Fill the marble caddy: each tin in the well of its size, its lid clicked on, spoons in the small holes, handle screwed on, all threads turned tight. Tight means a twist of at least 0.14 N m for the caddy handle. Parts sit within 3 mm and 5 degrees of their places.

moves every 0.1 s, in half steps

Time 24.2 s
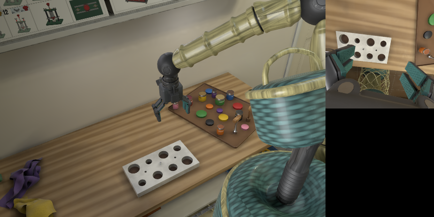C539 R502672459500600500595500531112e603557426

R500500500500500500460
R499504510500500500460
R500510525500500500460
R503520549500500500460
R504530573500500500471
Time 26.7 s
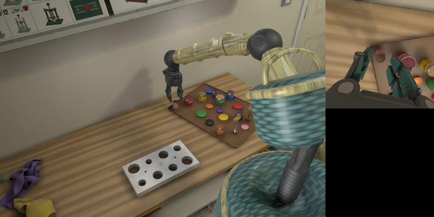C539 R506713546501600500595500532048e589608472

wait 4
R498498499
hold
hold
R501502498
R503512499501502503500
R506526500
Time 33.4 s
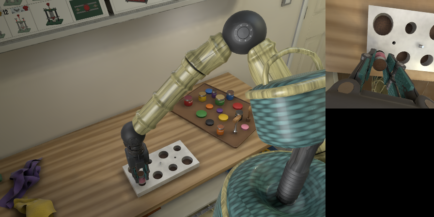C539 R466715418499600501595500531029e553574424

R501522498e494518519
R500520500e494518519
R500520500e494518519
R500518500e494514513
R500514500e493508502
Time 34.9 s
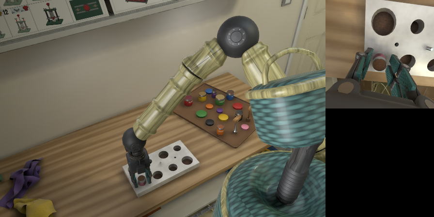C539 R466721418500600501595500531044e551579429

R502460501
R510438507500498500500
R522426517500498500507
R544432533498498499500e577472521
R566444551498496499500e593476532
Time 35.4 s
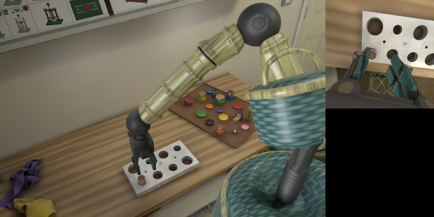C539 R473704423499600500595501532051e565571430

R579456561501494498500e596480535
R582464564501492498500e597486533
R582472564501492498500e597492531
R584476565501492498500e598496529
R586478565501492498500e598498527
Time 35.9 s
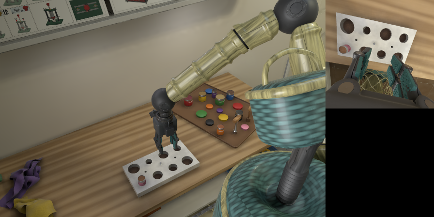C539 R496695441499600500592501539051e592568439

R585482567500490500500
R585486567501490498500
R585488567501490498500e594512520
R586490565501490498500e598518523
R587494568501490498500e595520518
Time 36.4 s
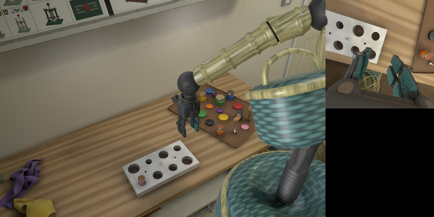C539 R520691459499600500588501548051e620571445

R587496568501490498500e590520514
R585498567501490498500e589524512
R585502567501490498500e585526509
R587506568501492498500e582530505
R585512567501492498500e578532506
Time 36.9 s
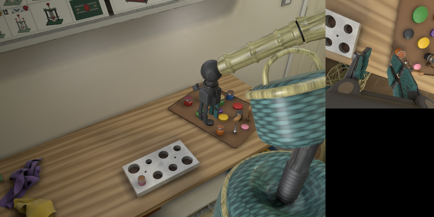C539 R544692477499600499583501556051e646578449

R584520567503494499500e572534506
R575532560503496499500e558534508
R564546550501496498500e540534513
R538566531e512530523
R513578513e486524529
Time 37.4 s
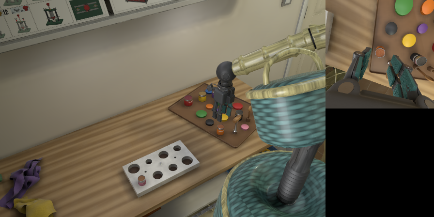C539 R561705490499600499581501559051e660588452

R499566502e479518525
R498544499e484512516
R501520498
hold
hold
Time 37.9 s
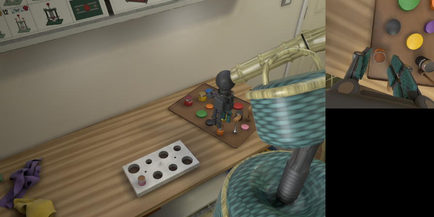C539 R561713490500600500581500559051e657591456

R500500500
hold
R500506500
R498518499
R498532499
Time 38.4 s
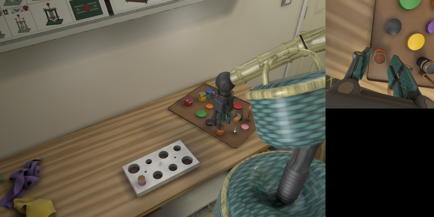C539 R561716490500600500581500559051e656591457

R499544502
R500540500e486516518
R500526500e494512513
R500514500e496506505
Re497504501
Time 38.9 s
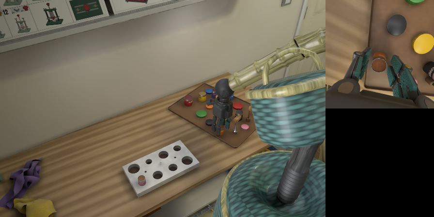C539 R561724490500600500581500559051e653594460

hold
R499498497500500500472
hold
hold
R500500500
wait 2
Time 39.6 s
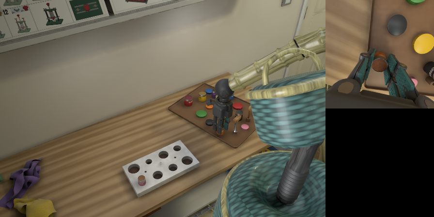C539 R561724490500600500581500559033e653594460

R500482500
R500460500
R500434500e523480476
R496420499e524478472
R485430493e507476477
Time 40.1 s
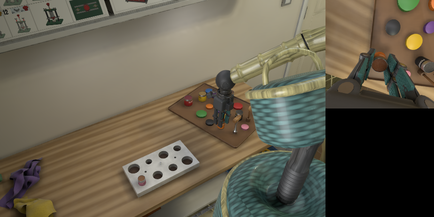C539 R560711490500600500581500559033e657590455

R468448483e483476486
R442472473e452478499
R418488461e428478508
R409500456e414482512
R407506455e412486514
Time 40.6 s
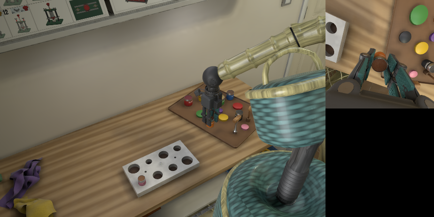C539 R543703482501600500581499559033e643583455

R408512454e410492513
R409516456e408496510
R409518456e407500508
R409520456e408502506
R415524458e410506505
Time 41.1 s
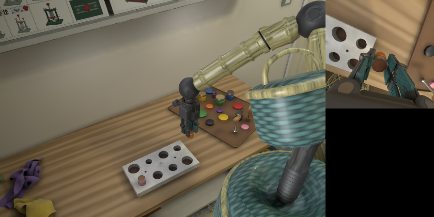C539 R518708470501600500581499559033e616582457

R424524463e419508503
R445522474e441508502
R468518483e463508503
R485510493
hold
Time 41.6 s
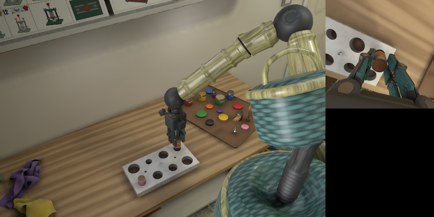C539 R505713463500600500581500559033e601584458

hold
hold
R503508499
R503518499
R501522498
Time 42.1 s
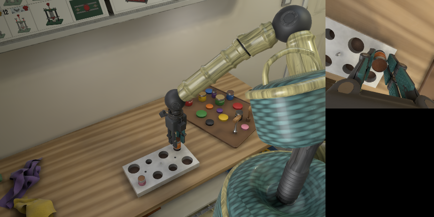C539 R505715463500600500581500559033e601584458

R498522499
R498522499
R500522500
R502520501
R500514500e496510507
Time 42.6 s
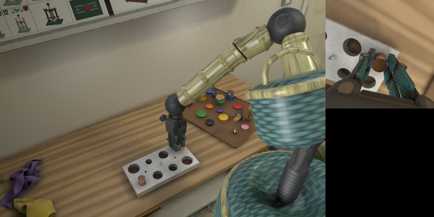C539 R505721463500600500581500559033e597586459

R498506499
hold
hold
R501500498500500500514
hold
hold
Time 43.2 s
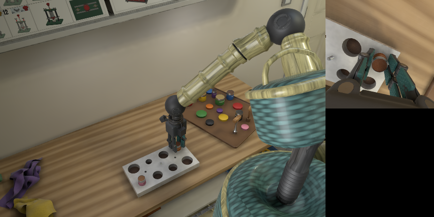C539 R505722463500600500581500559044e597587460

hold
R500496500500500500518
R500480500
R501460504
R505442525e537488495
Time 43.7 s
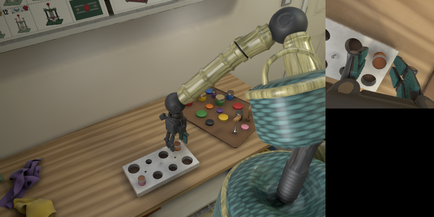C539 R505717464500600500581500559065e599585459

R512438548e547496503
R518450575e549506511
R520464595e543518518
R522478602e534526524
R523488604e527530526
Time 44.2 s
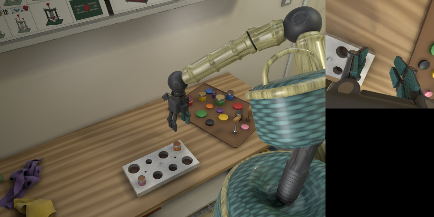C539 R510705485500600500581500559065e612588462

R525496607e521532526
R525500607e515534524
R523504606e511536525
R523506606503500499500e507538525
R523510606e502540526
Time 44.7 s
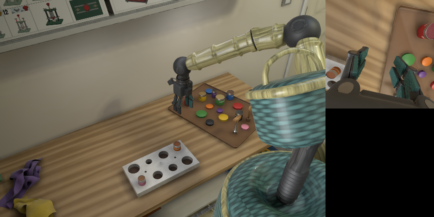C539 R517705514500600499581500559065e617598470

R523512606e500542527
R523514606e496544526
R523518604e490546526
R521522599e486548525
R517524590e482546524
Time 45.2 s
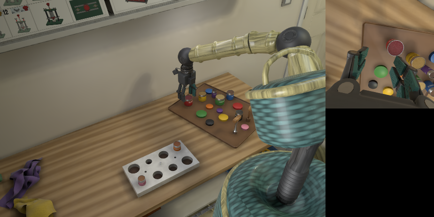C539 R524710543500600499581500559065e615611477

R513522565e484536518
R507518538e490524511
R501510515
R499502504
hold
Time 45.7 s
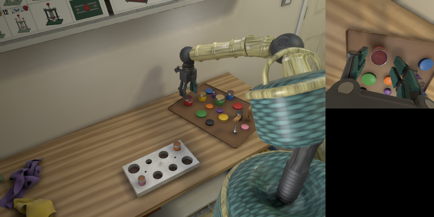C539 R526713553500600500581500559065e613617480

hold
hold
hold
R499500497
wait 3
R498512499
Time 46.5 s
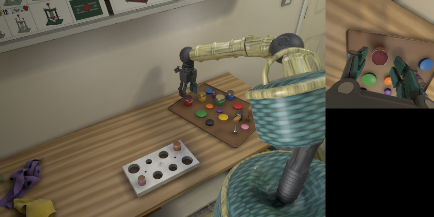C539 R526714553500600500581500559065e613617480

R498526499
R500538500
R500542500
R500532500
R498518499
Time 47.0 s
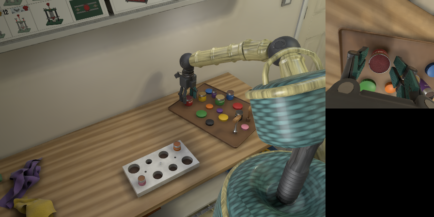C539 R526723553500600500581500559065e612621481

hold
R500502500
R500500500500500500472
hold
hold
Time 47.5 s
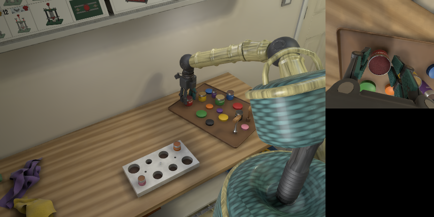C539 R526724553500600500581500559047e611621482

hold
hold
hold
R500480500
R500460494e510484495
R497444470e519468487
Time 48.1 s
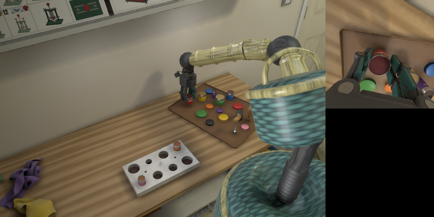C539 R525720553500600500581500559046e612620481

R494440446
R493444424
R492454407
R491466398e524448472
R489474396e523456474
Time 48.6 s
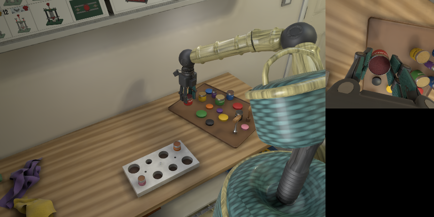C539 R523707531500600501581499559046e619604473

R491480396e517456472
R491482396e514456471
R489484396e509458471
R490488394e505460472
R490492394e500464473
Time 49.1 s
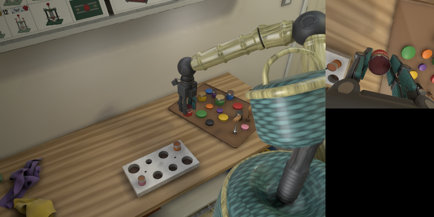C539 R521702503500600501581499559046e622591465

R490494394e498466472
R490496394e494466473
R490500394e488466473
R490504394e483468474
R490508394e479472474
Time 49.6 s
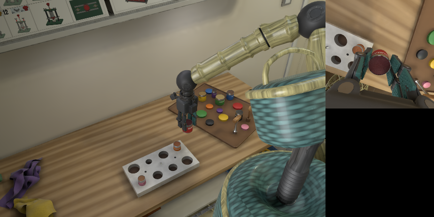C539 R518702474500600501581499559046e619581457

R489514396e473474474
R489520398e466476476
R491530405
R492538420
R496538448
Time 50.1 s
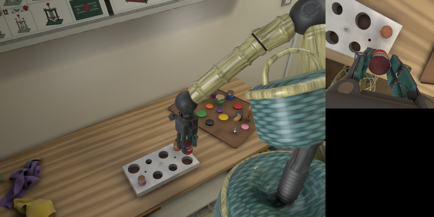C539 R515709447500600501581499559046e608574450

R497532476
R500518494
hold
hold
R499500497
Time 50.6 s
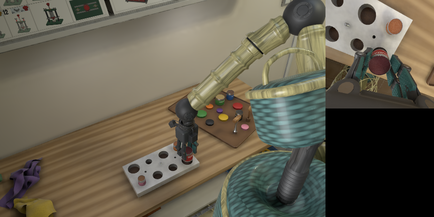C539 R515713444500600500581500559046e605575450

R498502499e502506507
R500508500e499510510
R500516500e492508506
R500522500e486506504
R500522500
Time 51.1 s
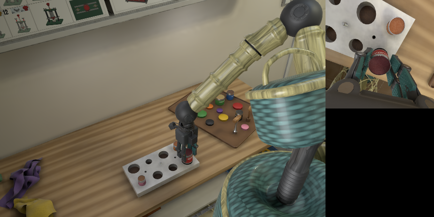C539 R515716444500600500581500559046e603577451

R500522500
R500522500
R498518499
R500514500
hold
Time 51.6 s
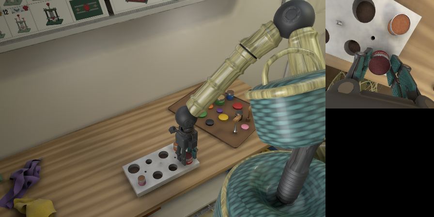C539 R515722444500600500581499559046e599578452

hold
hold
R499500497500500500514
hold
hold
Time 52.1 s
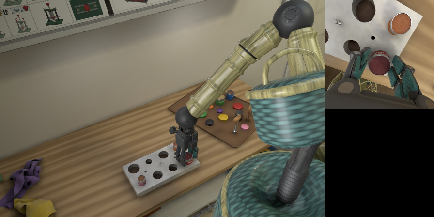C539 R515722444500600500581499559060e598578452

hold
R500488500
R500470500
R505448504e544488495
R515432513
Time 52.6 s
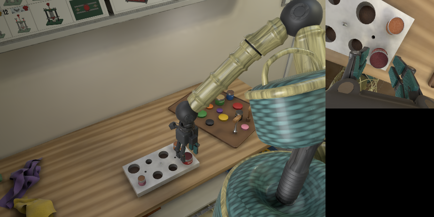C539 R516714445500600501581499559060e604576451

R530430531498500499494
R551440550e597496498
R567454566500500500500e604506502
R574464572e602512501
R575470574e596516501
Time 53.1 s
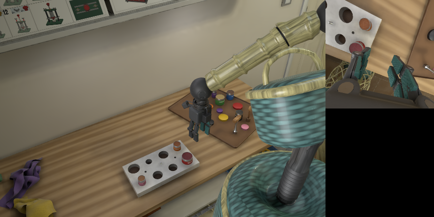C539 R532700461499600500581501559054e630576450

R575476574e590518500
R577480575e585520498
R579486576e581524497
R578490578e575526495
R576492577e569528495
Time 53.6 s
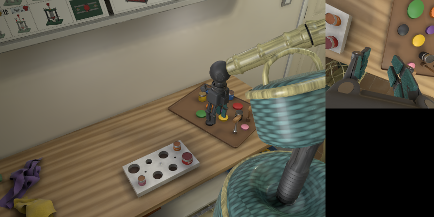C539 R554695481499600499581501559054e655582449

R576496577e564528496
R579502576e559530498
R578506578e555532499
R578512578e550534501
R577522575e543534503
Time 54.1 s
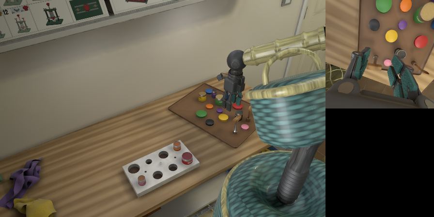C539 R575696502499600499581501559054e672592449

R575532574e538536506
R563546564e528538511
R547562549e515536518
R528564530e504528520
R511552512e497516516
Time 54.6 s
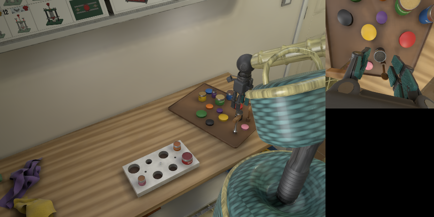C539 R589711516500600499581501559054e679602453

R502532501e495508509
R498512499
hold
hold
hold
R499512496
